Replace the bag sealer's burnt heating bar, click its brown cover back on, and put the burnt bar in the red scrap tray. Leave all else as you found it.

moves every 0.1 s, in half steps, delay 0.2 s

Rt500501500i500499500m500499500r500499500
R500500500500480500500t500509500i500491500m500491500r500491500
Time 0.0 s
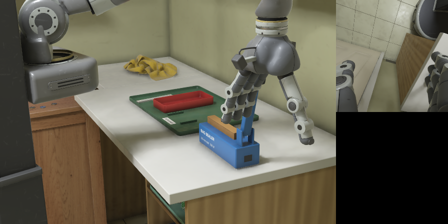C519 R548591496500600500439500579152t500408676i530590678m500590678r470590678e512513588

R500500500500450500500t500512500i500488500m500488500r500488500
R500498500500426500500t500511499i500489499m500489499r500489499
R500498500500412500500t500508499i500490499m500490499r500490499
R500498500500404500500t500507500i500489500m500489500r500489500
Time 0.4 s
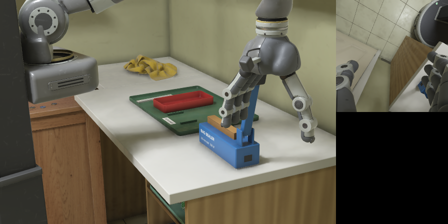C519 R548591496500600500416500554137t500418676i530578678m500578678r470578678e510508586

R500500500500402500500t500507500i500488500m500488500r500488500
R500500500500404500500t500507500i500488500m500488500r500488500
R498498501500404500500t500507500i500488500m500488500r500488500
R498498501500404500500t500508499i500488500m500488500r500488500
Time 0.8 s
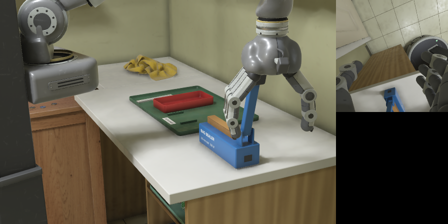C519 R548591496500600500402500483116t500426676i530565678m500565678r470565678e505498581

R500500500500404500500t500508499i500488500m500488500r500488500e478468478
R500500500500404500500t500509499i500488500m500488500r500488500
R500498500500404500500t500510500i500488500m500488500r500488500
R500498500502404499500t500511500i500488500m500488500r500488500
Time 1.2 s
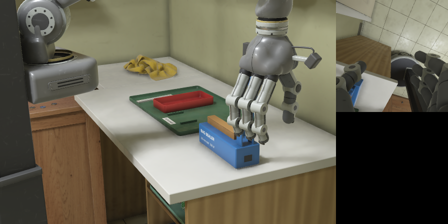C519 R548591496499600500440500420094t500435676i530551678m500551678r470551678e500490576

R500500500502404499500t500511500i500488500m500488500r500488500
R500500500500404500500t500511500i500488500m500488500r500488500
R500500500500404500500t500512500i500488500m500488500r500488500
R500498500500410500500t500512500i500495500m500495500r500495500
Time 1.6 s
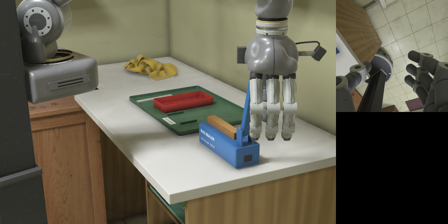C519 R548591496500600500510500401068t500446676i530538678m500538678r470538678e494484569

R498498501500420500500t500512500i500495500m500495500r500495500
R491502512500442500500t500512500i500498500m500498500r500498500
R479508531500466500500t500512500
R463514555500476500500t500504499i500497499m500497499r500497499
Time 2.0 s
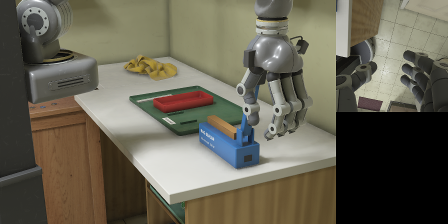C519 R547591497500600500564500423048t500459676i530530678m500530678r470530678e489480565

R450518572500474500500t500515496i500491498m500491498r500491498
R441522581500472500500t500503500i500499500m500499500r500499500e456458540
R441522584500470500500t500514497i500494499m500494499r500494499
R442522586501468502500t500498502i500505501m500505501r500505501
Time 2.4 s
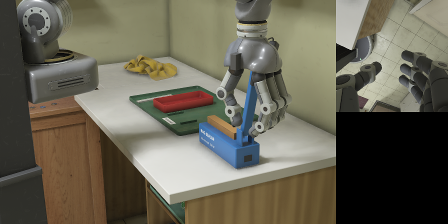C519 R537595512500600500579499438031t500470674i530525677m500525677r470525677e481471572

R442522586501468502500i500504501m500504501r500504501
R439524585501470502500
R439524585501470502500
R444522587501468502500
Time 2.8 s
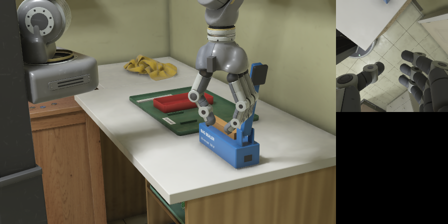C519 R522601533500600500592499462036t500470676i530529678m500529678r470529678e470463578

R453522589501466502500
R464524591501464502500
R475524592500464500500
R490524592500466500500
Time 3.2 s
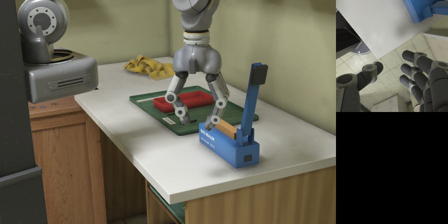C519 R513606553500600500599500488037t500469676i530529678m500529678r470529678e461459582

R505524595501468502500
R521524594501470502500
R537522594502472499500
R553520589502472499500
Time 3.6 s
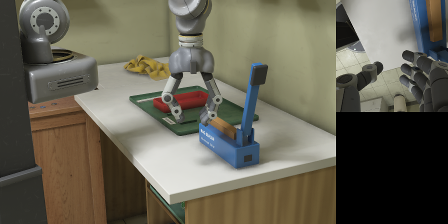C519 R514611571500600499600500510037t500469676i530529678m500529678r470529678e462460588

R563518581503474501500
R568518576502478499500
R570516570502480499500
R559512556502482499500
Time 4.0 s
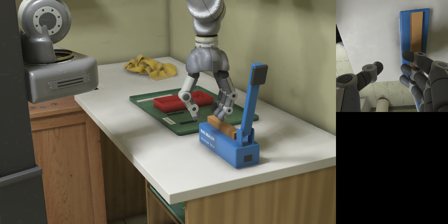C519 R527615590500600500596500529037t500469676i530529678m500529678r470529678e471465596

R542508540502486499500
R524504521
hold
hold
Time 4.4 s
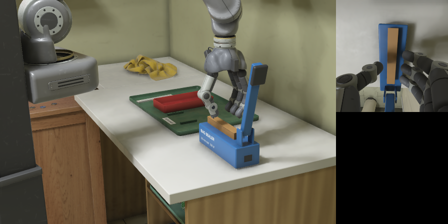C519 R537617599499600500592500539037t500469676i530529678m500529678r470529678e477470600

hold
R500500500500500500500
R500504500
R495518496
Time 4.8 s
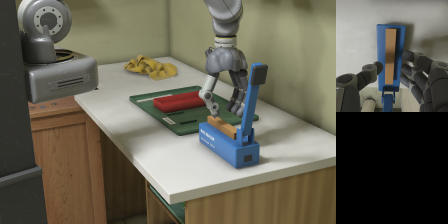C519 R537617599500600500592500539037t500469676i530529678m500529678r470529678e477470600

R491532493
R494536494
R499534498
R498532501
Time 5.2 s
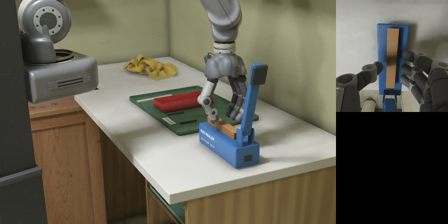C519 R536624598500600500592500539037t500469676i530529678m500529678r470529678e480473600

R500526500
R499516498
hold
hold
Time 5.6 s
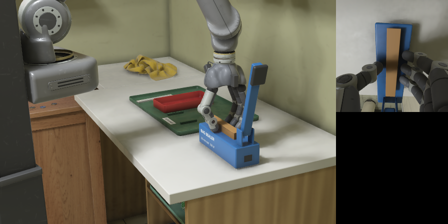C519 R536628598500600500592500539037t500469676i530529678m500529678r470529678e483475600

R500502500t500505500i500495500m500495500r500495500
R501498502
Ri500495500
Rt500505500i500495500m500495500r500495500
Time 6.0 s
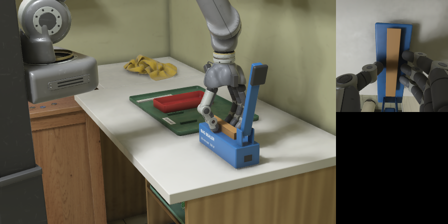C519 R536628598500600500592500538032t500471676i530526678m500526678r470526678e483475600

Rt500505500i500495500m500495500r500495500
Ri500495500m500495500
Rt500505500i500495500m500495500r500495500
Rt500499500i500495500m500499500r500500501
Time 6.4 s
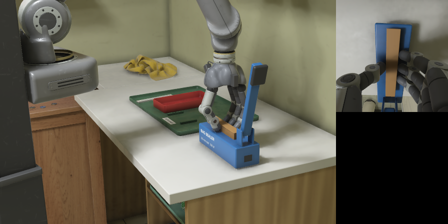C519 R536627598500600500592500538022t500476676i530521678m500521678r470521678e483475600

Rt500513496i500494498m500494498r500494498
Rt500526488i500487495m500487495r500487495
R499500498t500536481i500482492m500481492r500481492
hold
R502494499t500534482i500481492m500481493r500481493
R502490499
R502486499
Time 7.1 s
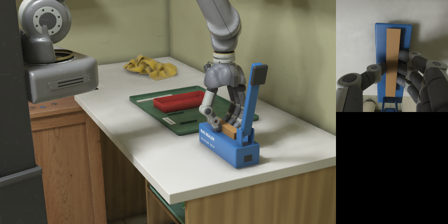C519 R536628598500600500592500538018t500478675i530519678m500519678r470519678e483475600

R500484500
R498490501
R500488500
R499480498
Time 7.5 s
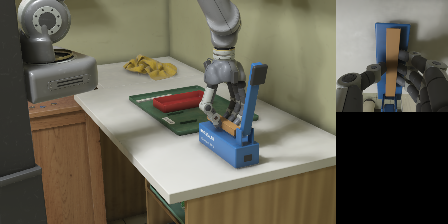C519 R536625598500600500592500538018t500479675i530519678m500519678r470520678e481474600

R499476498
R498484501
hold
hold
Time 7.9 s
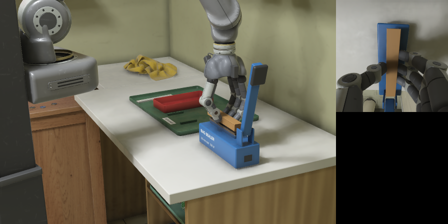C519 R536621598500600500592500538018t500479675i530519678m500519678r470520678e479471600

hold
R475498489
R447496478
R422494467
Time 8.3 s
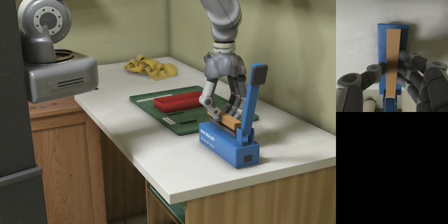C519 R534621598500600500592500539017t500479675i530519678m500519678r470520678e478470599

R408498462
R411516464
R426536470
R454558481
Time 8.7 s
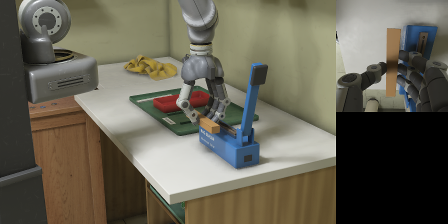C519 R516621590500600500592499539017t500479675i530519678m500519678r470520678e470465594

R478572490
R490570494
R495560499
R496544500t500533483r500480492
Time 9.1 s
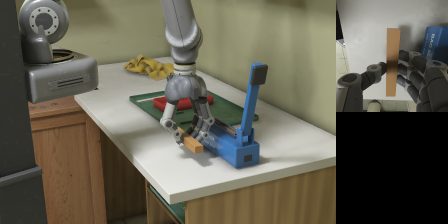C519 R509636587500600500592500539017t500479675i530519678m500519678r470520678e481472590

R497528499
R500512500
Rt500526488i500485494m500485494r500485494
R502500499t500509497i500495499m500495499r500495499
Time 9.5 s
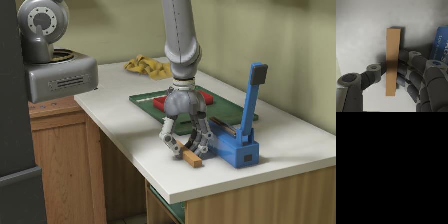C519 R508643587500600500592500539018t500479675i530519678m500519678r470520678e488477589

Rt500499500i500501500m500501500r500501500
Rt500498500i500502500m500502500r500502500
R500500500t500497500i500503500m500503500r500503500
Rt500497500i500504500m500504500r500504500
Rt500493500i500507500m500506500r500506500
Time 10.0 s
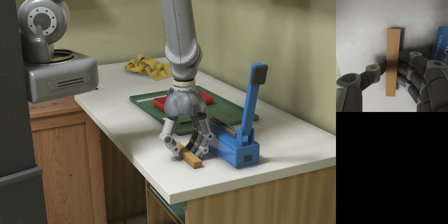C519 R508643587500600500592500539023t500476675i530522678m500522678r470522678e488477589

Rt500495500i500505500
hold
R500496500
R500472500
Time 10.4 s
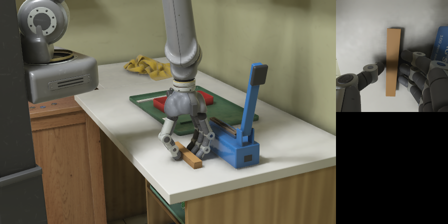C519 R508643587500600500592500538034t500470676i530527678m500527678r470527678e488477589

R501444502
R507420503
R518408508e416446531
R547424521e443470534
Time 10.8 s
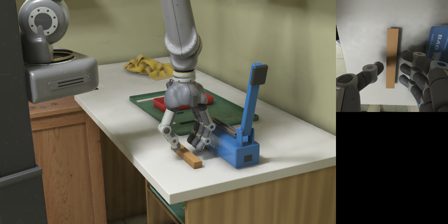C519 R509632587500600500592500539034t500470676i530528678m500528678r470528678e478469591

R576450534
R594480537
R597500538t500503501i500497500m500497500r500497500
R575506532t500507498i500495499m500496499r500495499
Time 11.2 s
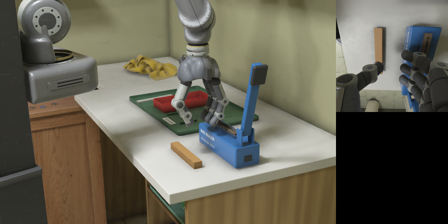C519 R524620593500600500592500538035t500470676i530528678m500528678r470528678e472467597

R551502523t500502500i500498500m500498500r500497500
R525500511t500510497i500494498m500494498r500494498
R508500502t500499501i500501500m500500501r500501500
Rr500501500
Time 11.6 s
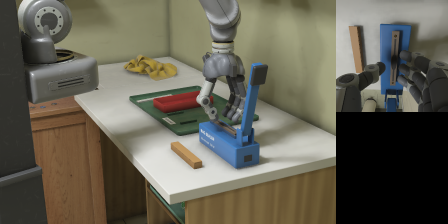C519 R536621598499600500592501538027t500475675i530524678m500525678r470524678e478472601

Rm500502501
R500502500m500501500
R502512499
R503524501
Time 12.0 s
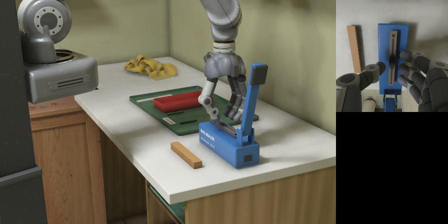C519 R536621598500600500592500538028t500474676i530525678m500525678r470525678e478472601

R503530501499498498500
R501526502t500504500i500496500m500496500r500497500
R500514500500500500500t500505500m500495500r500496500
R499506498i500495500m500495500
